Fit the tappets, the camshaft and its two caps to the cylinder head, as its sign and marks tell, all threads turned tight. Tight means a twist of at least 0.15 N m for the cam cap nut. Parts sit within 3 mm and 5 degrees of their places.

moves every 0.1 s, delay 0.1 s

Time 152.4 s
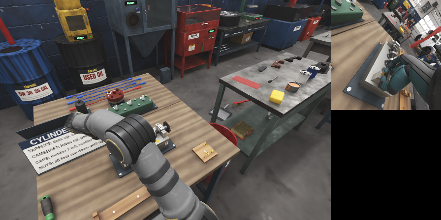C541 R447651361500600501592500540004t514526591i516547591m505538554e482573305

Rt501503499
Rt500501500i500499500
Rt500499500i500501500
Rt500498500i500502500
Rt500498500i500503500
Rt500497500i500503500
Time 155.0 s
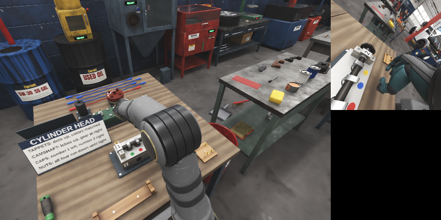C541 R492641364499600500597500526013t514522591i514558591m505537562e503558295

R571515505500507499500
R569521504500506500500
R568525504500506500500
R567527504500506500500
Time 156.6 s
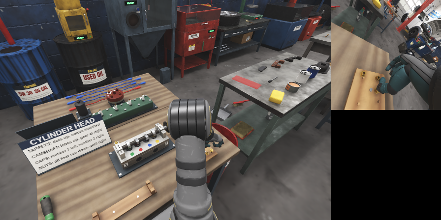C541 R558667367500600500600500506013t514522591i514558591m505537562e513565311

hold
hold
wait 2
R500510500
R500520499e500509512
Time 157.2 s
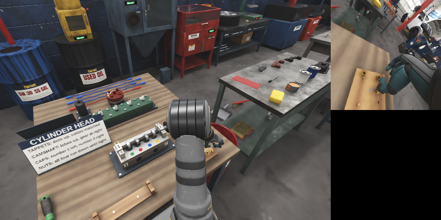C541 R559668367500600500600500505013t514522591i514558591m505537562e513565311

R500524499
R500521499
R500513499
R500507500
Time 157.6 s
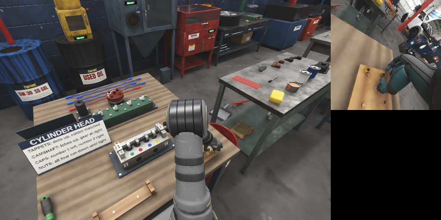C541 R560670370500600500600500506013t514522591i514558591m505537562e515564317

hold
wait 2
Rt500503500i500498501
Rt501505500i501496501
hold
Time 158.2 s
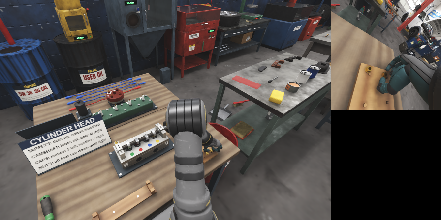C541 R559676367500600500600500505013t514522591i514557591m505537562e513569316

Ri500495500
Ri500495500
Rt500501500i500495500
Rt500502500i501495500
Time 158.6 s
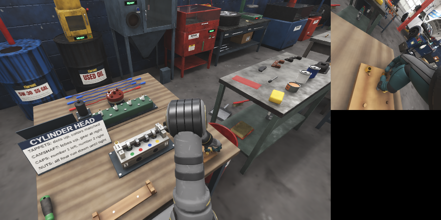C541 R559675367500600501600500505005t515527591i515552592m505537562e513569316

Ri501495500
Rt499503500i500497500
Rt500501499i500498499
Rt500503498i500497498m500500497
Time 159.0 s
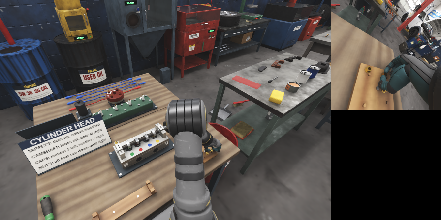C541 R559675367500600501600500505003t515527591i515548592m505537562e513569316

hold
Rt500505498i501495498
Rm500500497
hold
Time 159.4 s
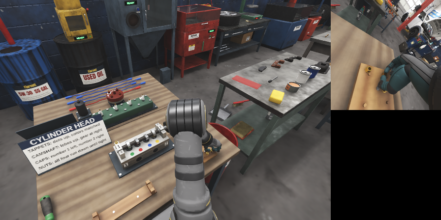C541 R559675367500600500600500505003t515527591i515548592m505537559e513569316

hold
R500492500m500500497
R498484500
R488476498500498500500
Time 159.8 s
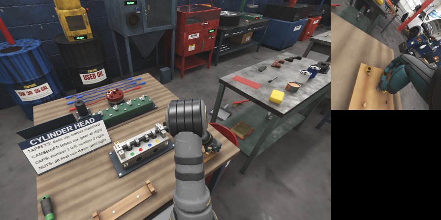C541 R559675367500600500600500505003t515527591i515548592m506537556e513568316

R475472496500496500500
R459472493500492500500
R445474491500488500500
R436477489499486500500
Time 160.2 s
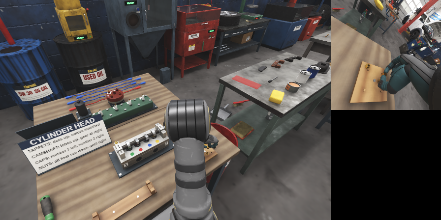C541 R551666366500600501599500510003t515527591i515548592m506537555e512563309

R431479488499485500500
R430479488499485500500
R429480488500485500500
R430480488500485500500
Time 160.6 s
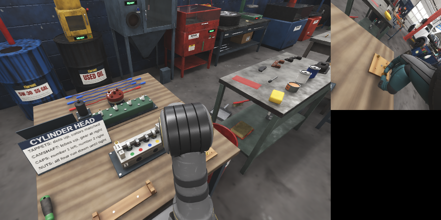C541 R530660362500600500597500526003t515527591i515548592m506537555e509558298

R430479488500485500500
R430479488499485500500
R429479487499485500500
R429480488499485500500
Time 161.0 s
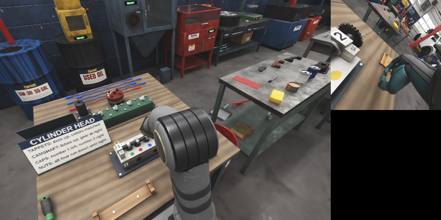C541 R508653359501600501591499541003t515527591i515548592m506537555e508556291

R429480488500485501500
R429479488500485501500
R430479488500485501500
R431481488499485500500
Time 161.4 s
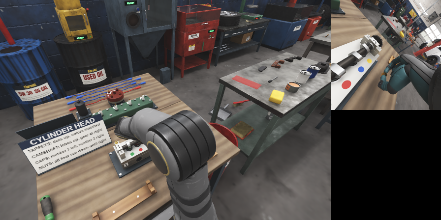C541 R486647355500600501583499555003t515527591i515548592m506537555e506555288

R432483488499484500500
R434487488500485500500
R438493489500487501500
R451503491500490501500
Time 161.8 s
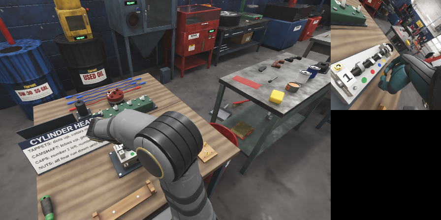C541 R466642351501600501573499568003t515527591i515548592m506537555e502556288

R465511494
R480516497
R491517499
R497513500500499500500
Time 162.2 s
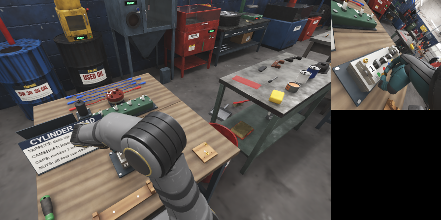C541 R456641351500600500568500573003t515527591i515548592m506537555e498555292

hold
hold
R501501501
hold
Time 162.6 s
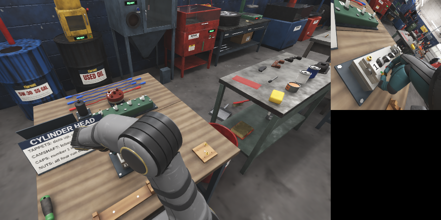C541 R456643351500600500567500574003t515527591i515548592m506537555e496556293

hold
R501501501
R501503501
R501504501
R501505501t501504498m500500499
R501505501
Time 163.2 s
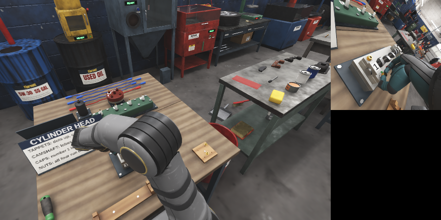C541 R454648349500600500568500573003t515527591i515548592m506537555e494560292

R501505501
hold
hold
hold
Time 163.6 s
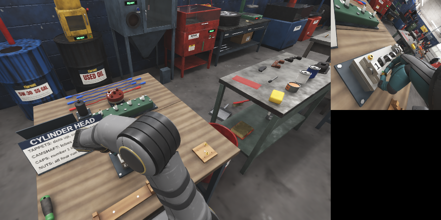C541 R456646351500600500567500574003t515527591i515548592m506537554e496556294

hold
R500501500500508500500
R500501500500516500500
R500502500500522500500
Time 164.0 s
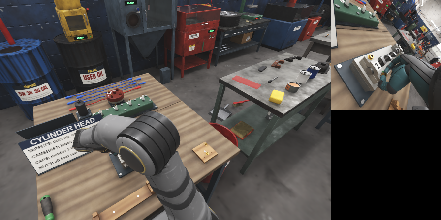C541 R456646351500600500568500573003t516527591i516548592m506537554e495556294

R501502500500525500500e489510513
R501502500500525500500
R501502500500525500500
R501502500500518500500
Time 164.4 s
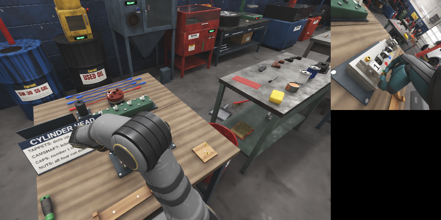C541 R456646351500600501584500554003t515526591i516548592m506537554e492559298

hold
hold
hold
hold
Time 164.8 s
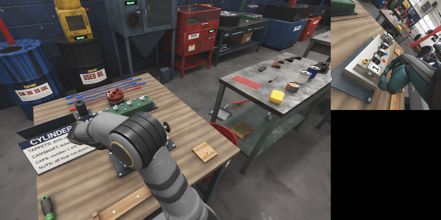C541 R456647351500600501591499541003t515526591i516547592m506537554e490561300

Rt500504499i500497498
Rt500501500i500499500
Rt500499500i500501500
Rt500498500
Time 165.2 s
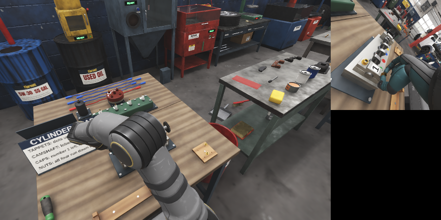C541 R454651349500600501592499539003t515526591i515547592m506537554e488565298

Rt500497500i500503500
Rt500497500i500503500
Rt499495500i499507500m500500501
R500499501t499497500i499506500m500499505
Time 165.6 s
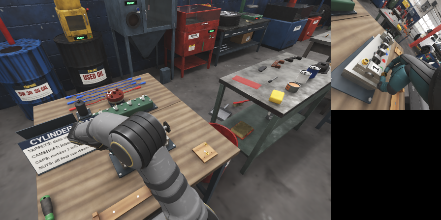C541 R456647351500600501592499540007t515524591i515550592m506537554e490561300

Rt499500500i499505500m500500505
Rm500500505
Rm500500504
hold
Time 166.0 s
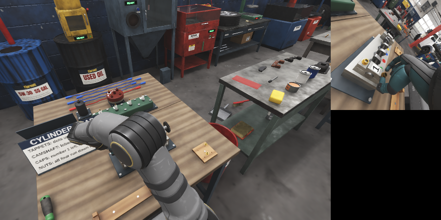C541 R456647351500600501592499540012t514522591i514556592m506537559e490561300

Rm500500502
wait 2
R501498500
R501491500e500491501
R501482500e500482501
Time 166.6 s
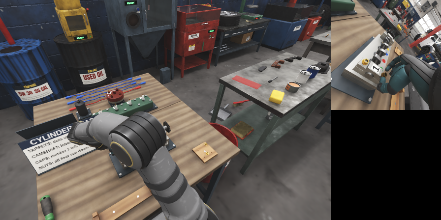C541 R456647351500600501592499540012t514522591i514556592m506536562e490561300

R500473501e500474500
R500468501e501471500
R500467501e501470499
R501472501e500471501
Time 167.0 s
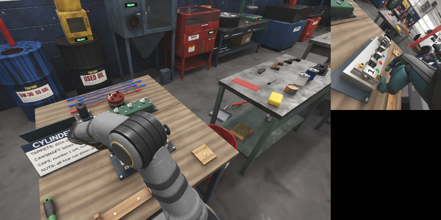C541 R450650351500600501592499539012t514522591i514556592m506536562e483564299

R501481500e499478501
hold
hold
hold
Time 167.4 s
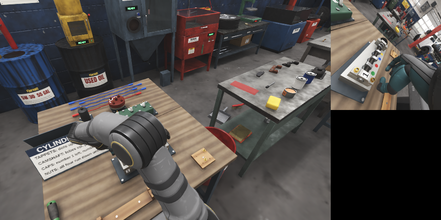C541 R452646351500600501592499539012t514522591i514556592m506536562e485560300

hold
R507488502t500499500i500501500
R516480503
R534485506500499500500
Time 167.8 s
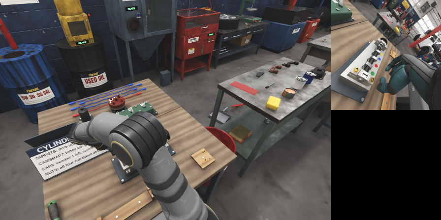C541 R452646351500600501592499539012t514522591i514556592m506536562e486560300

R551499508499498500500
R563513510499497500500
R570521510499496500500
R572524510500496500500
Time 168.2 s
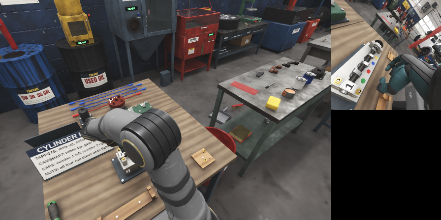C541 R471642352500600500591500542013t514522591i514557592m506537562e499554296

R572525510500496500500
R572525510500497500500
R572525510500497500500
R572525510500497500500
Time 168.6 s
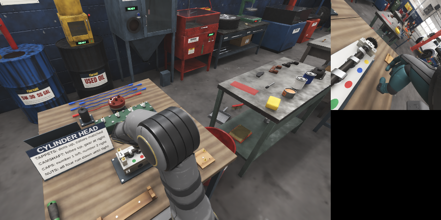C541 R493650356500600500589500545013t514522591i514557592m506537562e506552294

R572526510500496500500
R572526510500496500500
R572526510500496500500
R572525510500497500500
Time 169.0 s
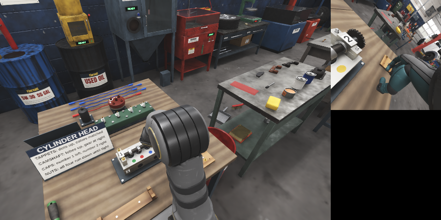C541 R515658359500600500587500549013t514522591i514557592m506537562e510551296

R571525509500497500500
R571525509500497500500
R568525509500496500500
R560523508
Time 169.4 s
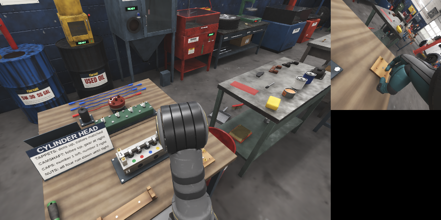C541 R537666362499600500586500551013t514522591i514557592m506537562e512554303

R549520506500497500500
R534518504
R521516503
R511512502
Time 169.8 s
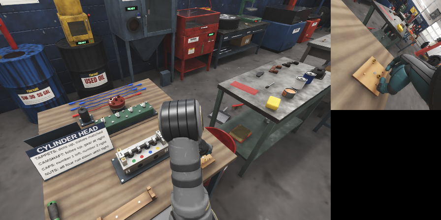C541 R553673364499600500584501554013t514522591i514557592m506537562e513559312

hold
hold
hold
hold
